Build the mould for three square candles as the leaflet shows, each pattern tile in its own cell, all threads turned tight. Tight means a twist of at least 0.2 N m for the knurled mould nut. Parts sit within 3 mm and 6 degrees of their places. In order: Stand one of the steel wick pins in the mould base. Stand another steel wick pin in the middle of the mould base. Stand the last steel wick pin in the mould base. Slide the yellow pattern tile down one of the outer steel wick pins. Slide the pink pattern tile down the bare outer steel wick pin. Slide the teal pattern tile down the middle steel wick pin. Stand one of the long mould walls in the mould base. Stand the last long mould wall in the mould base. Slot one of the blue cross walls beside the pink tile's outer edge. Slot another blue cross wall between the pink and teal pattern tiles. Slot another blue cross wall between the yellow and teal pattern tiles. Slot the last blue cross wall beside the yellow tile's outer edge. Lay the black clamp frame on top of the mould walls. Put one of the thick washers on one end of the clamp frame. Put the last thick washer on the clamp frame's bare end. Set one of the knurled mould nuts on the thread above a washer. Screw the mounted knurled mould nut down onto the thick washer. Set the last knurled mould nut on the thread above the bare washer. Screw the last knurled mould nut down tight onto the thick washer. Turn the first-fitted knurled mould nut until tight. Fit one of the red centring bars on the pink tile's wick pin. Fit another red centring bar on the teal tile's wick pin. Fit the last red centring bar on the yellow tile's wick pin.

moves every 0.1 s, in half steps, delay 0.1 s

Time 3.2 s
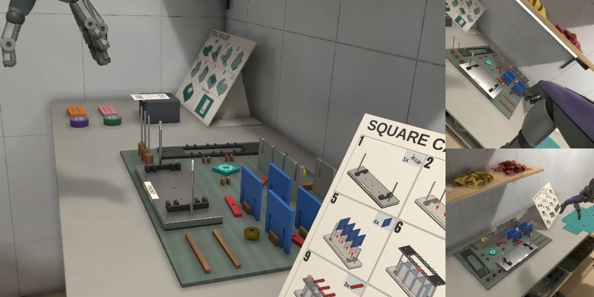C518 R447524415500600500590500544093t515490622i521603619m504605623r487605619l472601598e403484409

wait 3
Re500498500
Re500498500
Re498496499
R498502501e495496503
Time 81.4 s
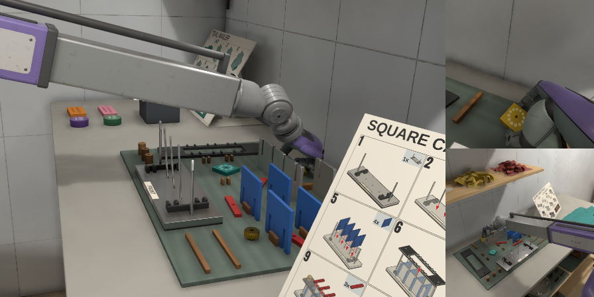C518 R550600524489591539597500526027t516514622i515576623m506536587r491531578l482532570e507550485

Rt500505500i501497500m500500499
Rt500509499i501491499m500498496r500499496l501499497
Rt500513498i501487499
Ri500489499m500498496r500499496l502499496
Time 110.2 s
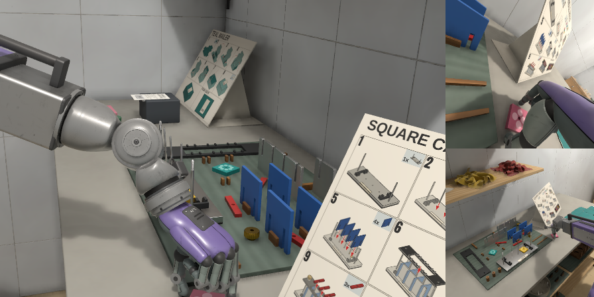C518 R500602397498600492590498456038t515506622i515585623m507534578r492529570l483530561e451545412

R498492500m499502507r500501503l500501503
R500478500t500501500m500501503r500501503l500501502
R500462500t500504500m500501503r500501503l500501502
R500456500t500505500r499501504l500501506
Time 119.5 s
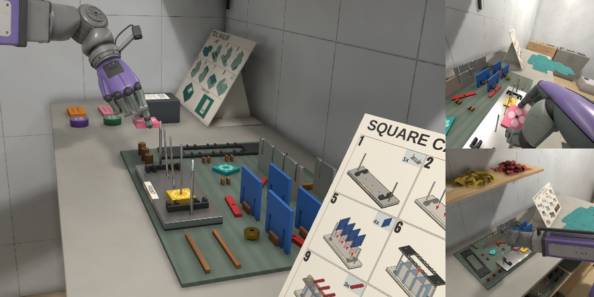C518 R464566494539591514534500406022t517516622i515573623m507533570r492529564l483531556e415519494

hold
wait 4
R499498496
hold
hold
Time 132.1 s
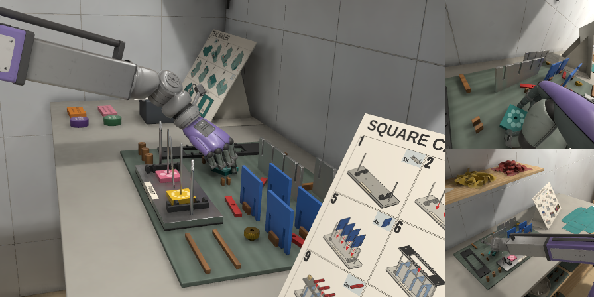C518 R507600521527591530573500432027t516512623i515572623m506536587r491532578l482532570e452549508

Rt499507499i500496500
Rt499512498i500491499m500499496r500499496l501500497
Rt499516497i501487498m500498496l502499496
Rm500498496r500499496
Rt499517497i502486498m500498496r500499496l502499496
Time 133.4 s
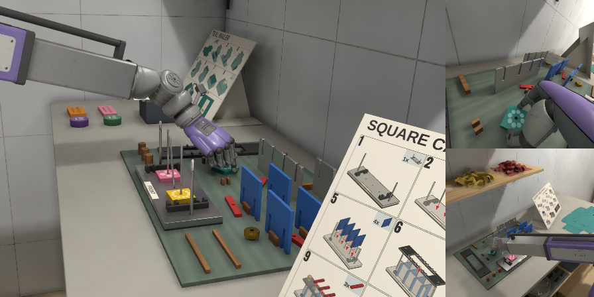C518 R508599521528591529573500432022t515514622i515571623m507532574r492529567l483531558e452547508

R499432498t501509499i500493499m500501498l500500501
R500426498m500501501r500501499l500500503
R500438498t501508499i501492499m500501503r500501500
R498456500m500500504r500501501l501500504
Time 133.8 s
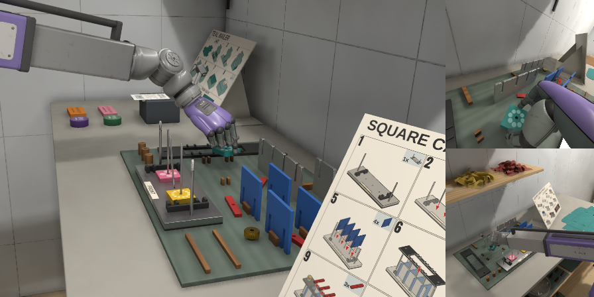C518 R508586521528591529573500432023t515514622i515572623m507533573r492529567l483531559e452536507

R499476498
hold
Rt501509499i501491499
Rt501510499i501489499
Rt501512498i501488498m500500498r500500497l500501500
Rt501511499i501489499m500500497r500500496l500500499 B496500500
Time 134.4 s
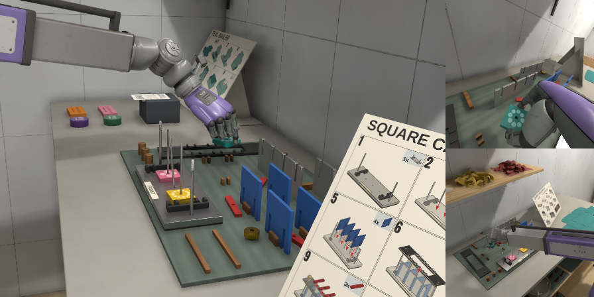C518 R508583521528591529573500432023t516514622i515572623m507533575r492530568l483530561e451534507

Rt501508499i501492499m500500498r500500497 B484502500
Rm500500501r499500499l501500501 B472503500
Rr499500501l501500502 B469503500
Rt500509499m500501503 B478502500
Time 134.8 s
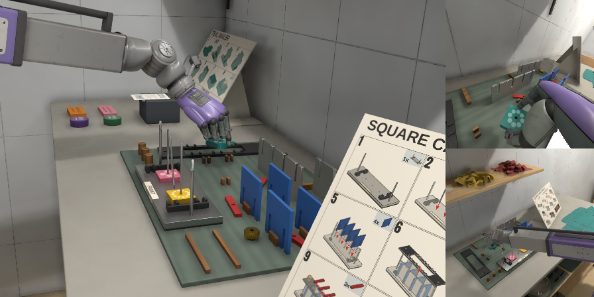C518 R499583518528591529573500432023t516514622i515571623m507533574r492530567l483531559e442534504

hold
hold
hold
hold
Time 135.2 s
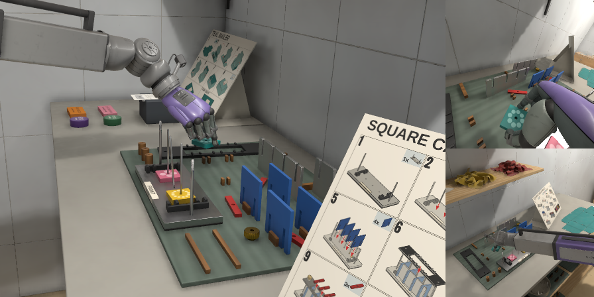C518 R496583517528591529573500432024t516514622i515571623m507534576r492530568l483530561e440534503

hold
R496488493500502500500
R491478487500504500500
R482460475500508500500
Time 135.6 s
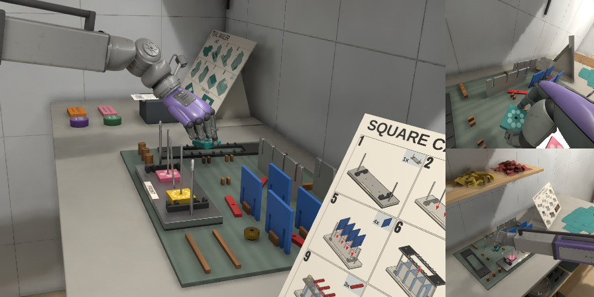C518 R496582516528592529573500431024t516514622i515571623m507534576r492530568l483530561e440532503

R472446464500512500500
R462434453500518500500
R458432446500520500500t501511499i501491499l501501501
R452440438500524500500t501512498i501490498m500499498r500500498l501501500
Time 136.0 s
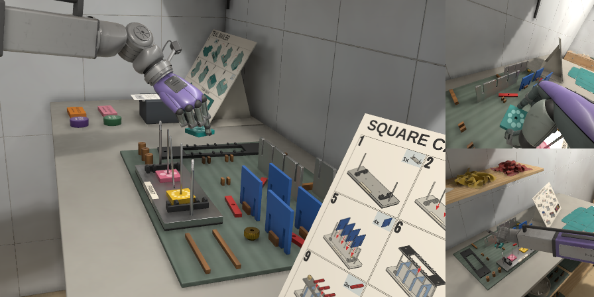C518 R490571509531591526566500425024t516514622i515571623m507534576r492530568l483530561e433522498

R449452433500526500500t501513498i501489498m500499497r500500496l501500499
R445470432500526500500t501514498i502487498m500499496l501500498
R444484430500526500500t501515498i502485498m500500496r500499496l501500498
R444494428500528500500
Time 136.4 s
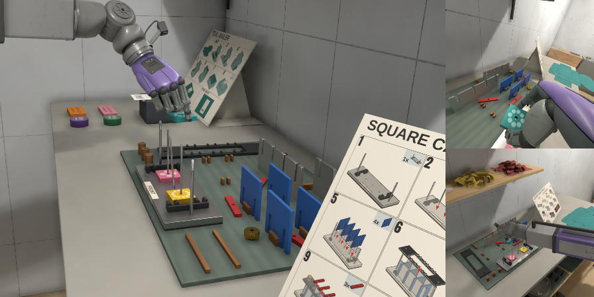C518 R480563496535591521552500415023t516515622i515572623m507533573r492530566l483531559e424516490

R448500431500528500500t501515497m500500498l501500499
R455506441500524500500
R464510454500518502500
R479510470500510502500
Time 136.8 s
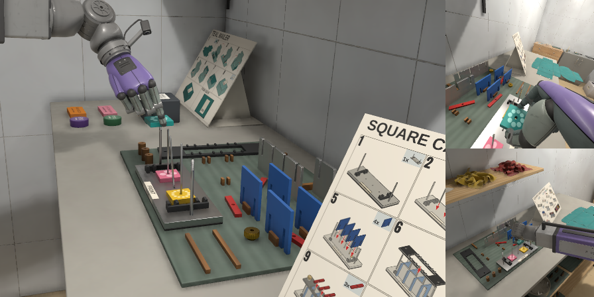C518 R470563483539591515537500407022t516515622i515572623m507533570r492529564l483531557e417517484

R490508483500506502500t500513498i501487498m500500499
R496506493t500509499i501491499m499500500
R499502498t500507499i501492499m500500503r499501500l501500502
Rm500500504r499501502l501500504
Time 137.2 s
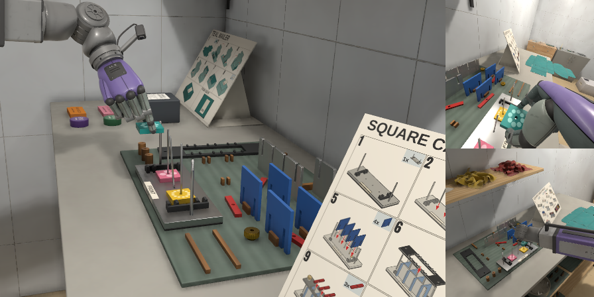C518 R468565480538591514533500406023t516515622i515572623m507533570r492529564l483530557e416518483

Rm500500504
Rm500501503r500500502l501501504
hold
hold
R506500500
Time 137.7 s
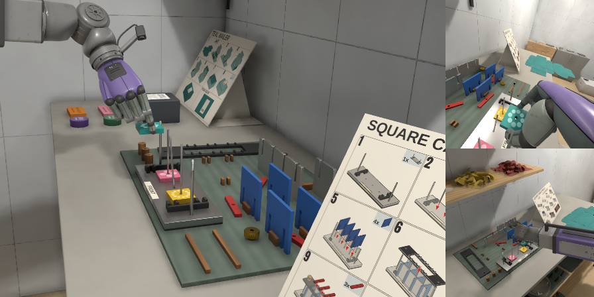C518 R468565480538591514533500406023t516514622i515572623m507533575r492530568l483531561e417518483

R515500504
R525502506
R531502508
R534502511
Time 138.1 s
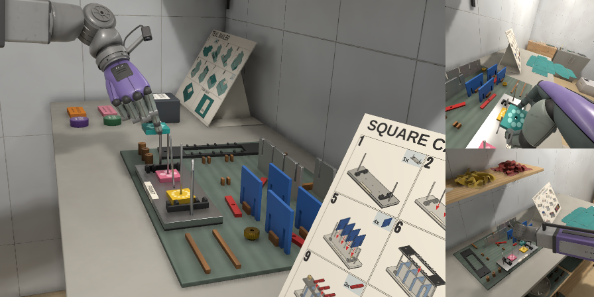C518 R472565482538591514533500406023t516514622i515572623m507533575r492530568l483531561e421519485

R532504510
R523506506
R514508503500500500500
R506508501
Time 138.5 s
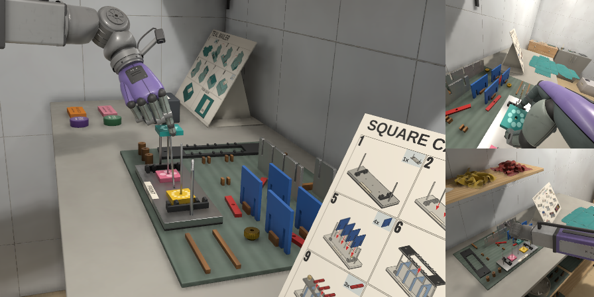C518 R478567484538591513533500406023t516514622i515572623m507533575r492530568l483531561e426520487

R502510499
R499508498
R499504498
hold
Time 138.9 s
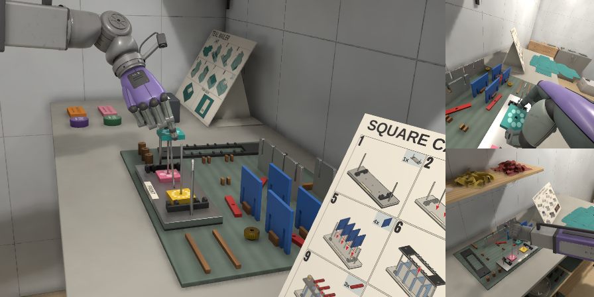C518 R478569484538591513533500406023t516514622i515572623m507533575r492530568l483531561e426521487

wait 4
R500504498
R500512498
R504522499501500502500
R506530500503500503500
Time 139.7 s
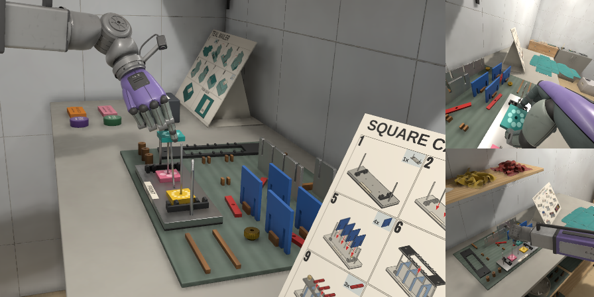C518 R478571484538592514533500406023t516514622i515572623m507533575r492530568l483531561e427523487

R509538498503500503500
R509540498503500503500
R504542499
R500544498
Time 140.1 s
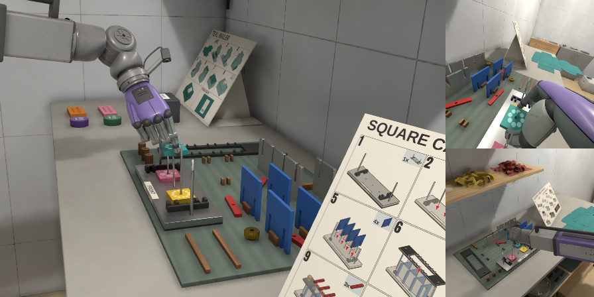C518 R480580484536592515533503406023t516514622i515572623m507533575r492530568l483531561e429530487

R499544498
R500542498
R500534498
R499524498
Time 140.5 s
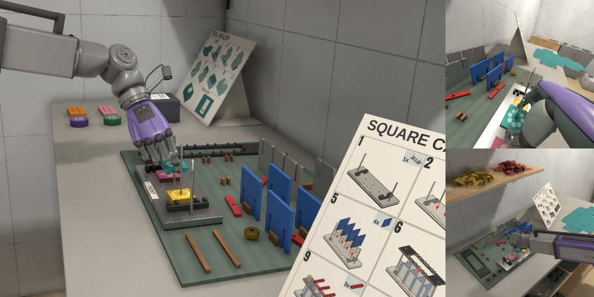C518 R480589484536592515533503406023t516514622i515572623m507533575r492530568l483531561e430537487

R499512498
hold
hold
hold
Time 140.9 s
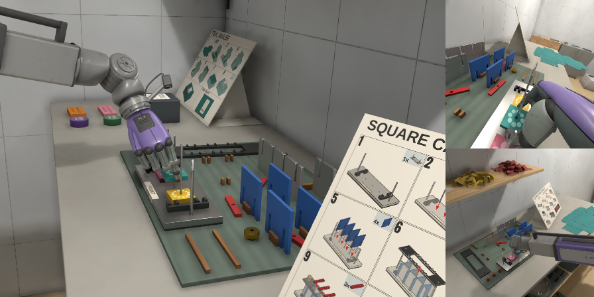C518 R480590484536592516533503406023t516514622i515572623m507533575r492530568l483531561e430539487

hold
R499504498
R499508498499500498500
R499512498
R499514498
R500512498
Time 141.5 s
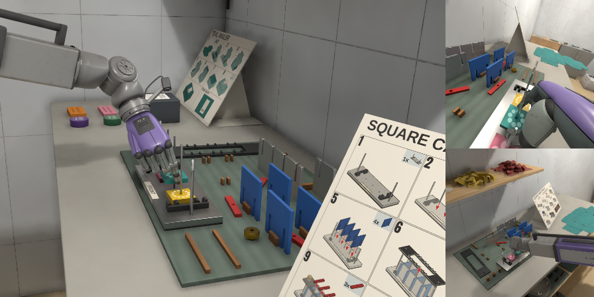C518 R480592484537592515533502406023t516514622i515572623m507533575r492530568l483531561e429541488

R500508498
hold
hold
Rm500500501
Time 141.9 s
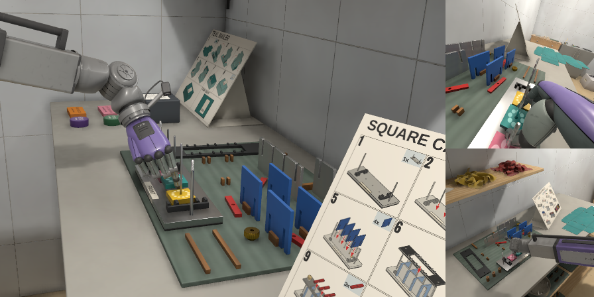C518 R480594484537592515533502406023t516514622i515572623m507533575r492530568l483531561e429542488

Rt500506499i500494499
Rt500502500i500498500m500500501r500500499l500500501
Rt500499500i500501500m500500499r500500499l499500500
Rm500500499r499500500l501500500
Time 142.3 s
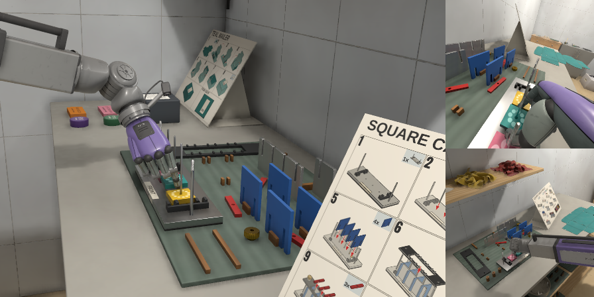C518 R480594484537592515533502406024t516514622i515573623m507533576r492530568l482531561e429542488

Rt500499500r500500501l501500500
Rt500498500i500501500r500500501l501500500
Rt500496500i500503500r501500500
Rt499494500i500509500m500501503r500500502l500500502
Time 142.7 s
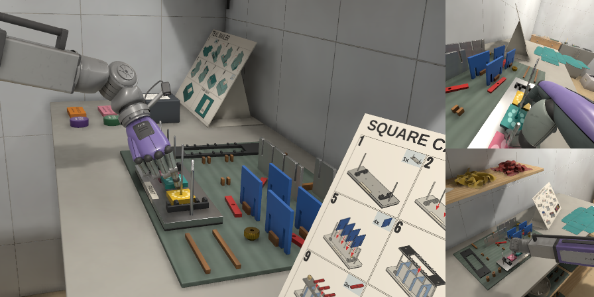C518 R480594484537592515533502406027t517512622i515574623m507534575r492530569l483531561e429542488

Ri500511500r499500503
Rt498496499i500512499m499501503l500500502
Ri500505499m499501503r499501503l500500502
Rt498499500i500499500m499502507r500501503l500501502
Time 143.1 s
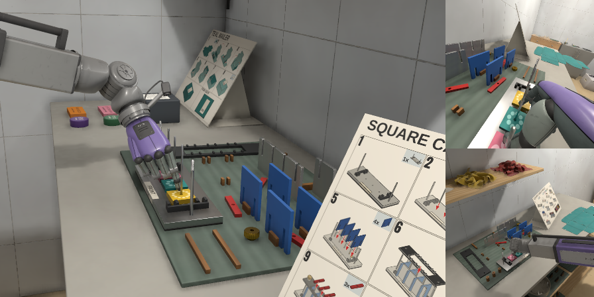C518 R480594484537592515533502406038t516507622i515585623m507535579r491530572l482531563e429542488

Rt499501500m500501503r500501503l500501502
Rt500502500i500498500m500501506r500501504l500502506
Rt500503500
Rm500501502l500501505
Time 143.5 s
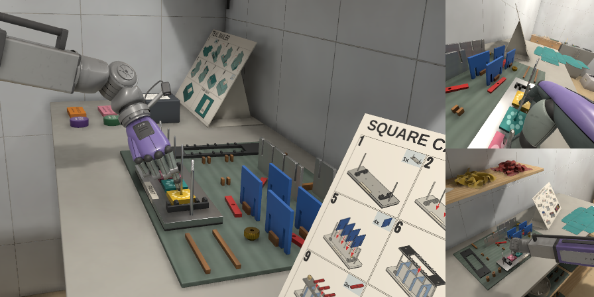C518 R480594484537592515533502406037t515507622i515583623m506536585r491531576l482532567e429542488

Rm500500501r500500501l500500502
Rt499502500
Rm500500501l500500501
R500494500
R499486498
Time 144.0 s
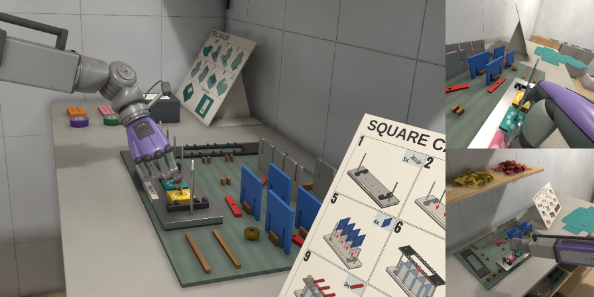C518 R480594484537592515533502406034t515510622i515582623m506536587r491531578l482532570e429542488

R491476496
R484468492
R472462489t501501500
R464460487t501502500
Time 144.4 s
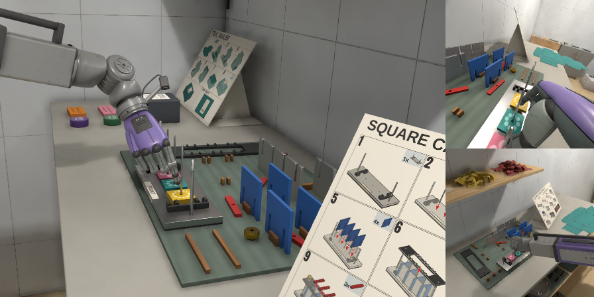C518 R477588483537592515533502406034t515510622i515582623m506536587r491531579l482532570e426537486

R466466487
R474476489t500502500
R487488495
R495494497
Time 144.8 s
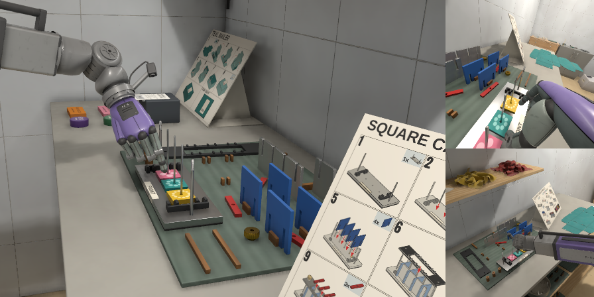C518 R472583481537592515533502406032t515513622i515582623m506536587r491531579l482532570e421532484

hold
R500498498
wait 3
Ri500501500
Rt500495501i501506500m499505508r500501505l500500502
Rt500487501i503514498m498525528r498508523l499504513
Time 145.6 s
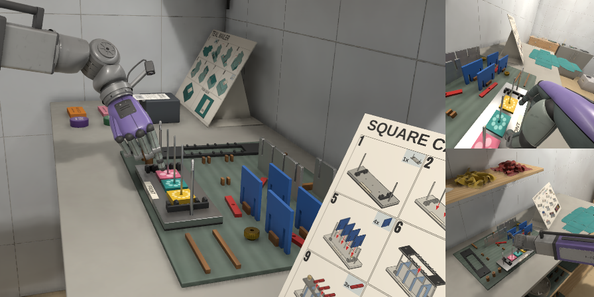C518 R472583481537592515533502406033t515512622i515584623m506537588r491531579l482532571e421532484

Rt500480501i503518497m497544534r496536541l494524531
Rt500482500i505515497m498555526r497564536l491551531
Rt500489499m500541511r498563518l492558517
Rm500525501r499541501l493546499
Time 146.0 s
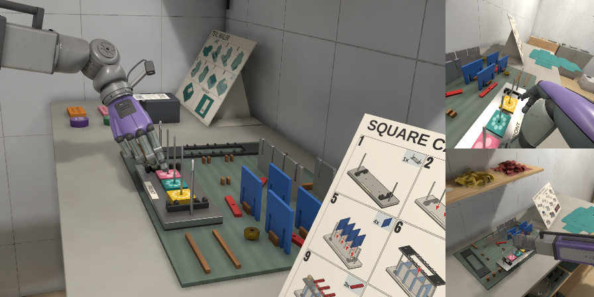C518 R472583481537592515533502406091t515491623i521603619m504591624r488588623l473577606e421532484

Rm500514499r500517496l499524493
Rr500506498l500510495
R499492498t500503500i500497501m500495500r500499499l501495502
R499482498t500507500i500494502m500489500r500494500l501491504
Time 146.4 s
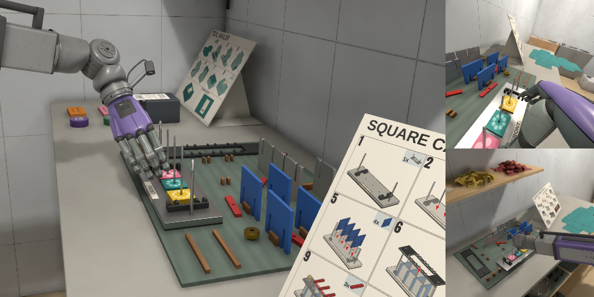C518 R472583481537592515533502406093t515490622i521603619m504604623r487605620l472600599e421532484

R500464498t500510500i500491503m500488500r500491500l500492504
R500442498498498500500t500511500i500490503m500490500r500490500l500494502
R502430499498494500500t500511500i500489502m500490500r500489500l500494502
R508426500496488501500t500511500i500489501m500489500r500489500l501492502
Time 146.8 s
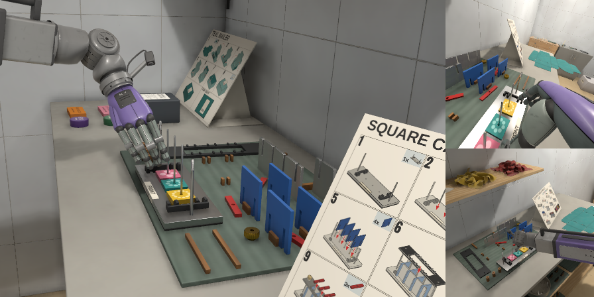C518 R472574481537592515534501406075t515502622i521593622m504590623r487594620l472590604e421524484

R516436500495480503500t500510500i500489501m500489500r500489500l501495502
R522452502493470502500t500508500i500489500m500489500r500490500l500496502
R528470503491466502500t500506500i500489500m500489500r500489500l500495501
R531482506491464502500t500506500i500491500m500490500r500489500l500492502
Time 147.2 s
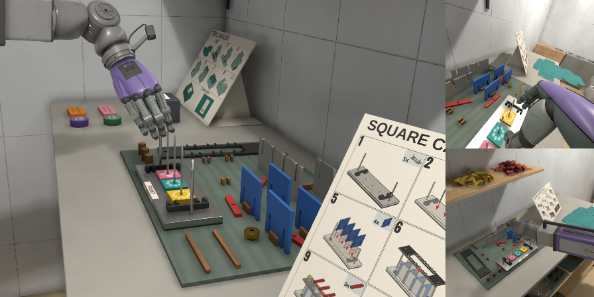C518 R476562482532593516551498414047t515514622i521577623m504574623r487579620l472582606e422516481

R535490509491462504500t500507500m500495500r500489500l500490501
R537494509491462504500t500508500i500494500m500496500r500495500l500492501
R539496510491464502500t500508500i500495500r500496500l500494500
R540498514491464502500t500501500i500498500m500499500l500497500
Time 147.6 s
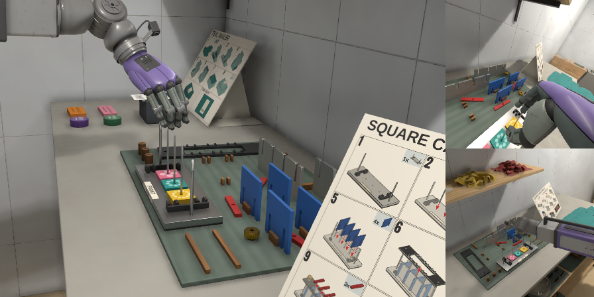C518 R482561484525595517570495429033t515521622i521570623m504568623r487570620l472572608e427515479

R541500517491464502500t500509497i500493499m500497499
R545500518491462504500t500502500i500499500m501500500
R547502518491462504500t500503500i500498500m500499500
R547504518491464502500t501509498i500496499m500498499
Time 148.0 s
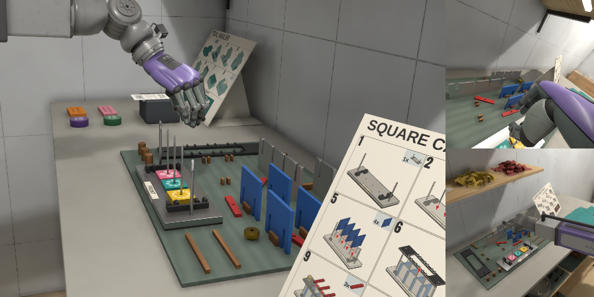C518 R491562488518597516586492450024t515527621i521566623m504567623r487568620l472570608e436514478

R548508521491464502500t500501500i500501500m500501500
R552512524491462504500
R556514525491462504500
R558516525493464504500i500502500
